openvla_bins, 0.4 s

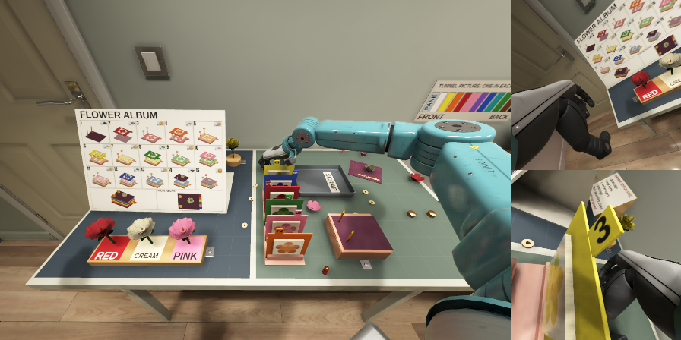R 64 18 677, 5 79 61, -77 -36 53, 23, tips 17 20 106, 17 72 107, 6 43 74. L -466 127 247, 0 77 64, 26 62 -74, 38, tips 15 -11 114, 15 -83 115, 6 -43 74. Base. Head -28 40. Camera 458, 0 -77 -64

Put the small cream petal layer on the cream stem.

129 128 129 130 128 128 46 129 132 128 129 125 128 128 129 130 128 128 128 128 128 128 100 128 128 128 128 128 128 128 128 128 128 128 128 128 128
